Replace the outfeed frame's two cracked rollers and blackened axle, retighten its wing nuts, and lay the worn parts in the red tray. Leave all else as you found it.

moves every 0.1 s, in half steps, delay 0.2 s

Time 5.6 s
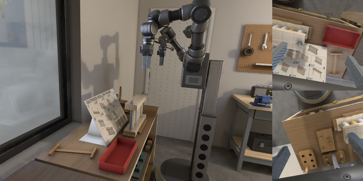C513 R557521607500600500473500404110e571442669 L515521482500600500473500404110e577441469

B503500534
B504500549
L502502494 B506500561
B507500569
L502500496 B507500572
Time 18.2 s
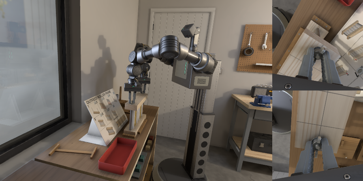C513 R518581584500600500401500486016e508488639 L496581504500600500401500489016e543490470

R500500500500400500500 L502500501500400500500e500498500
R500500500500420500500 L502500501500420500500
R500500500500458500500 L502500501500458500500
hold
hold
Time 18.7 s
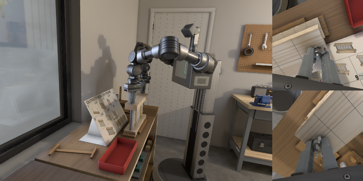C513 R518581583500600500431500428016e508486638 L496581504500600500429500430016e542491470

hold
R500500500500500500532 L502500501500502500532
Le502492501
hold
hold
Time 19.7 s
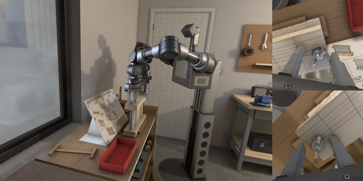C513 R517581584500600500433500426048e508486638 L498581504500600500430500428048e543490470

R456496490 L545494508500502500500
R466498479500502500500 L535498519
R475498468 L523500531501502498500
R493498463 L509500537
R510500465499502502500 L491500538
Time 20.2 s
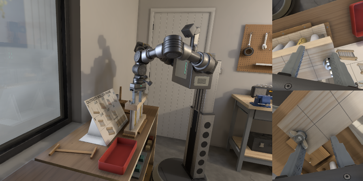C513 R509580580501600501432501427048e509486636 L506580507500600500430500429048e546489466

R525500470 L478498532502502501500
R533500473 L471498528
R536500484498502499500e505494485 L465498519
R539498503 L461500499500502500500
R532498522 L467500480
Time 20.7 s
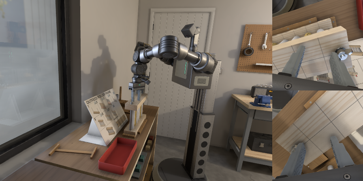C513 R514580573500600500431500428048e510486629 L501580514500600500429500430048e541490473

R521500534500502500500 L480500468500502500500
R506500538 L496500463e514492480
R486500538 L511500463499502502500
R475500530501502498500 L524498467499502502500
R467500528 L533498472
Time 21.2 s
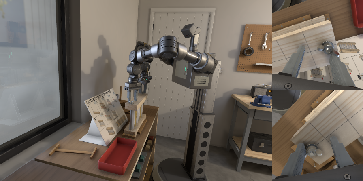C513 R517580580499600500430499429048e509485635 L497580507500600501428501431048e542489471

R464500514500502500500 L538500485500502500500
R463498494 L538500505
R471498477 L532500522
R483498465500502500500 L519498535499502497500
R501498461 L503500539
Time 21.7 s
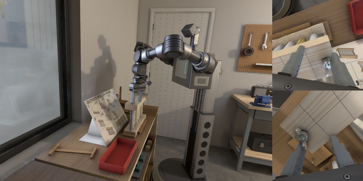C513 R509580582500600500429500430048e509486638 L506580506499600500427500432049e546489465

R515500465 L486500538
R528500469499502502500 L474500532502502501500
R535500477 L466498524502502501500
R538498489500502500500 L464498511
R538498509 L463498494500502500500
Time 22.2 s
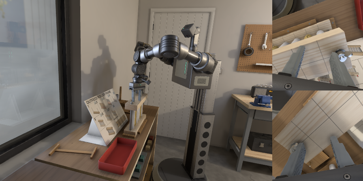C513 R512580574499600500428500430048e510486630 L502580513500600500426500433048e542489472

R529498527 L472500475500502500500
R515500538500502500500 L486498464
R496500540 L504500460499502502500
R484500534501502498500 L517500464e520492472
R473500529501502498500 L527500471500502500500
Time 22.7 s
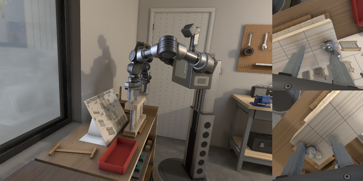C513 R517580579499600500427499431047e509486635 L497579508500600500425501434048e542490472

R464500520 L535498477
R462500506500502500500 L537498491500502500500
R464498487 L537500511
R475498473 L527500526
R491498463499502502500 L512500539
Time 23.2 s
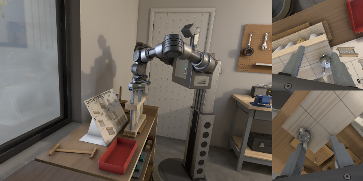C513 R509580582501600500426500433048e508486639 L506579505499600500424500435048e547488465

R507498461 L494498539501502498500
R520500463 L482500538501504498500
R528500474500502500500 L474500527
R538500481 L466500521
R539498497 L463498504502502501500
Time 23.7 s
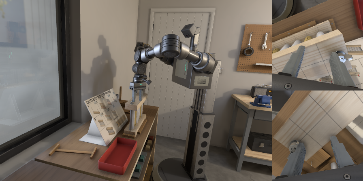C513 R511579575500600500425500433048e509487631 L504579512501600500423500436048e542489471

R536500517500502500500 L465498485
R523498531 L476498471499502502500
R506500538e497492534 L493500463499502502500e512492484
R490500540501502498500 L510500460499502502500
R480500537 L520498463
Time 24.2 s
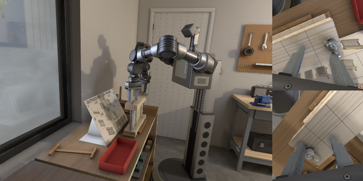C513 R517579578499600500425499434047e509486634 L497579509500600500422501437048e542489473

R471498528500502500500 L529500472
R464498514500502500500 L536500484500502500500
R463498498 L539500501
R467500480500502500500 L536498517
R480500468 L523498531
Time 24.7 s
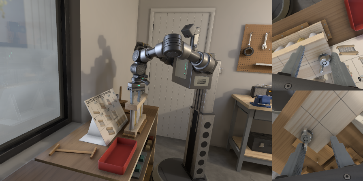C513 R510579584501600500424500436048e508486640 L504579504500600500422500438049e547488465

R498500463 L505498540501502498500
R513500464499502502500 L489500541
R523498466 L478500536
R531498473 L473500529500504500500
R537498487500502500500 L465498512
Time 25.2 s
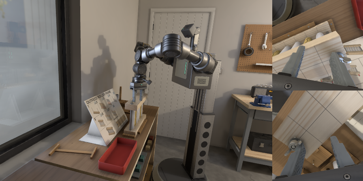C513 R510579576500600500423500437048e509486632 L505579512500600500421500438048e544488470

R540500504 L463498494
R535500524 L468498478500502500500
R519500535 L482500467
R501500540501502498500 L498500463
R484500539501504498500 L514500462e522492468
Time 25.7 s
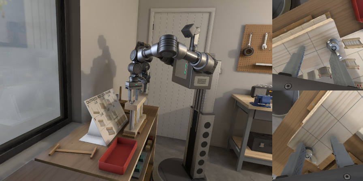C513 R517579577499600500422499437047e509486633 L497579510501600500420501440048e541489473

R477500535 L524500463500502500500
R468500525 L533498472
R465498508 L537498491
R479500503 L521500497
R513502510 L487502490
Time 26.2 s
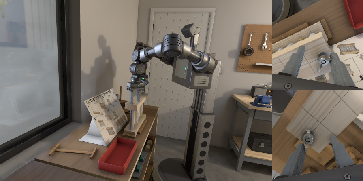C513 R511579584500600500421500438048e508486640 L503579503500600500419500441048e546488466

R538504509499502502488 L462504491500500500488
R542504496 L456504508
R532504489500500500500 L468504516
R518502491 L483502512
L496500503
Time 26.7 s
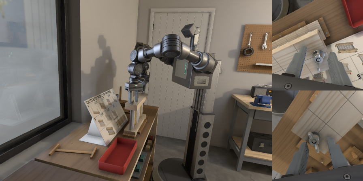C513 R517580584500600500421500439036e508487639 L497579504501600500419501441036e543489470

hold
hold
hold
hold
hold
R501500498500500500464 L500500500500500500464
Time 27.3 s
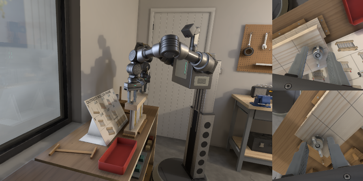C513 R518580584500600500421500439036e508487639 L496579504500600500419500441036e543489470

hold
hold
hold
hold
hold
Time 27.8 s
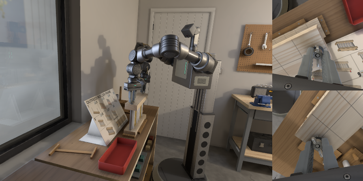C513 R518580583500600500421500439017e508487639 L496579504500600500419500441016e543489470

R500498500
R500496500 L500496500
R500492500 L500492500
R500490500 L500490500
R500490500 L502492501
L502494501
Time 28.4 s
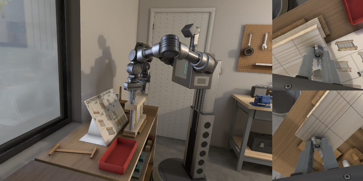C513 R518579583500600500421500439016e508486639 L496579504500600500419500441016e543488470

hold
hold
hold
R499494502500508500500 L500494500500508500500
R500488500500516500500 L502488501500514500500
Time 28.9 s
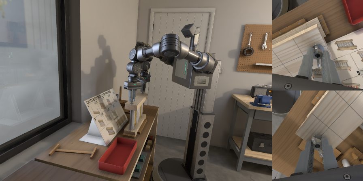C513 R518578583500600500421500439016e508485639 L496578504500600500419500441016e543488470

R498484495500526500500 L504484506500524500500
R498484486500532500500e505488489 L505484513500532500500
R495490478500536500500e505492480 L505490522500536500500e497480516
R492496470500538500500e504498473 L508496530500536500500
R491500467500538500500e507494468 L510500536500538500500
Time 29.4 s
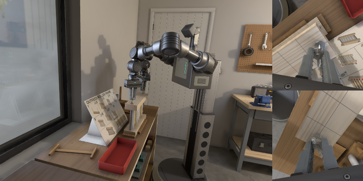C513 R517575581500600500409500458016e509483637 L497575506500600500408500460016e543485472

R491502467500538500500e509486467 L510502536500538500500
R490502469499538502500e508492469 L510502531500536500500
R492506470499536502500e504504473 L509506528502534501500
R495516478500528500500 L507516523500526500500
R496524485500516500500 L504524515500514500500
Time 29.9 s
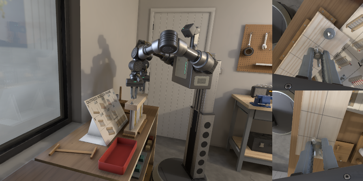C513 R515575573500600500401500490016e511482629 L499575515500600500400500490016e542483476

R496528494 L501528507
R499526497 L500526504
R502518501 L502516501
R502506501
hold
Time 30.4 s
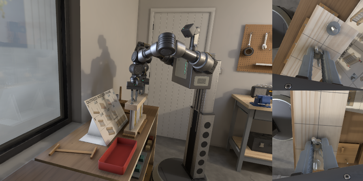C513 R515581571500600500400500497016e510487627 L500581517500600500400500497016e540486477

hold
L500500500500502500500
hold
L500500500500500500500
R500500500500502500517 L500500500500500500518
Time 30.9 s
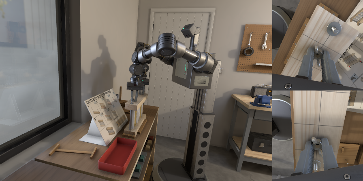C513 R515581571500600500400500497016e510487627 L500581517500600500400500497016e540486477

hold
hold
hold
hold
hold
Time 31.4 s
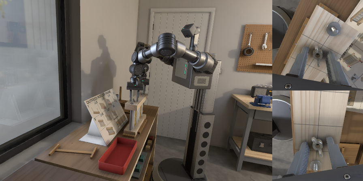C513 R515581571500600500400500497033e510487627 L500581516500600500400500497034e540486477

R502494501 L500494500
R502484501 L500484500
R497470492500502500540 L499468493500502500516
R493458477500508500540 L494452480500506500500
R487466452500516500540 L488452455500512500500
R483492425500522500540 L481468424500518500500
R476512407500526500540 L476484402500522500500
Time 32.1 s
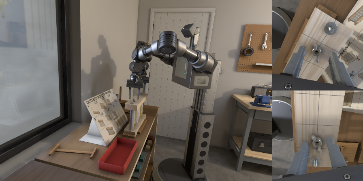C513 R514575568500600500400500501043e512483624 L499574514500600500400500500050e543481475

R472520400500528500539 L470490395500524500500e522490473
R477528414500524500500 L471492402500524500500e518490482
R483538439499518502500 L476490415500522500500
R490546466499512502500 L482490436499516502500
R495554487 L488492456497510501500
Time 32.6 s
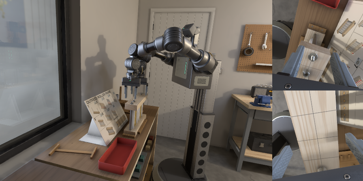C513 R508579547501600501402501522104e518491603 L493570490500600501402500519050e547479469

R499552497 L494496475498506499500
R499542502499502502500 L498500490
R499526502
R500510500
hold
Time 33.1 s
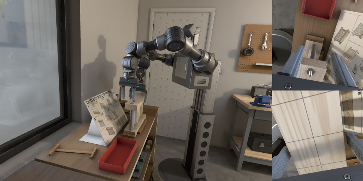C513 R507591544500600500404500527104e518499600 L490569482501600500404501526050e548479468

hold
hold
R500500500500500500460
R500500500500500500460
R500500500500500500460
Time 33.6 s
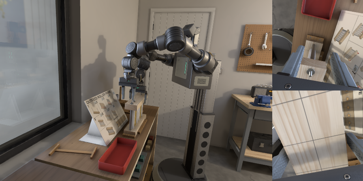C513 R507591544500600500404500527104e518499600 L490569482501600500404500526050e548479468

R502500501500500500460
R501500503500500500460
R499500502500500500490
R500498500500500500490
R500490500500500500490
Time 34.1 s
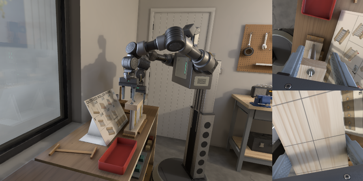C513 R507591544500600500404500527085e518499600 L491569482501600500404500526050e548479468

R500478500
R500466500
R502460501
R502452501
R502446501
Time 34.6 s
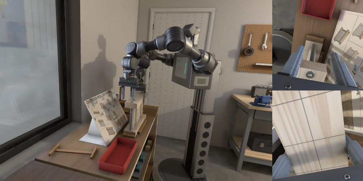C513 R507586544500600500404500527085e519496601 L490569482501600500404501526050e548479468

R500442500
R499444502
R498446513
R498452523e501454527
R495468542e494454541 Le501506494
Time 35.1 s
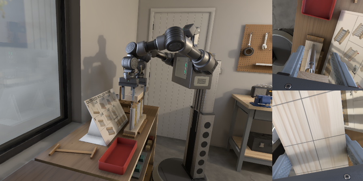C513 R507573544500600500404500527085e520487602 L490569482501600500404501526050e548479468

R492484558e484468552
R489494566e477484562
R489496566e477490562
R490496564e481492559
R492496563e482492560 L501498503499500502503
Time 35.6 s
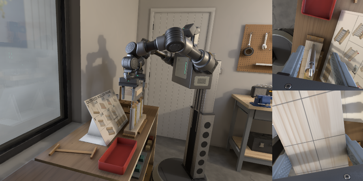C513 R505570558500600500404500527085e516480616 L490569482501600500404501526050e548480468

R492496563e485492559 L506502512
R491496565e487492560 L508504524
R490496566e490490562 L514514549
R490496564 L520520574
R490496564 L525526592
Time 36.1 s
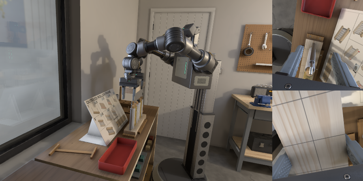C513 R502570574500600500404500527085e512479631 L492570487500600500403500526053e547481468

R491496565 L528528600
R491496565 L531530603
R490496564 L531530603
R490496564 L529532598e470516543
R491496565 L524536585e471518542
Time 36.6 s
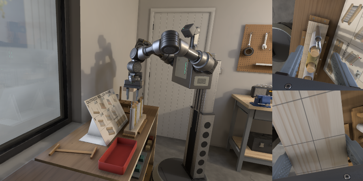C513 R499570590500600500404500527085e510478646 L498578511500600499403500526053e542485475

R492496563 L518546560e475526534
R492496563 L512554535
R490496562 L505562513
R489496561 L501560503
R490496562 L501550498
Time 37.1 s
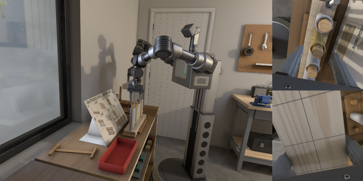C513 R497570606500600500404500526085e512478661 L502590525500600500403500526053e536492482

R491496565 L502536501
R491494565e515496552 L502518501
R491496565e517496552
R492496563e518498551
R492496563e518500551
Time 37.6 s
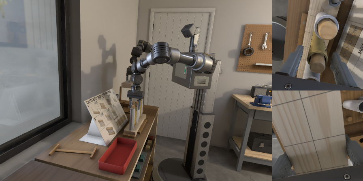C513 R494570622500600500404500526085e515478675 L502598525500600500404500526053e534498483

R490496562e519500549
R490496562e520502547
R492496554e518502537 L502500501
R494496539e514500527
R497496521
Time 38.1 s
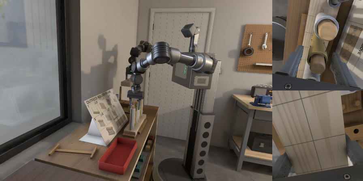C513 R492570637500600500404500526085e519479688 L502598525500600500403500526053e534498483

hold
R501494498
hold
hold
hold
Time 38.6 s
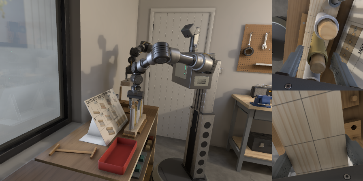C513 R491570640500600500404500527085e520479689 L502598525500600500404500526053e534498483

hold
hold
R503494499
hold
hold
hold
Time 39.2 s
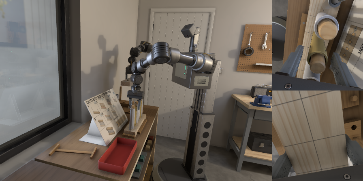C513 R491570640500600500404500527085e520479689 L502598525500600500404500526053e534498483

L500498500500500500470
hold
hold
L503500499
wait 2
L503498499
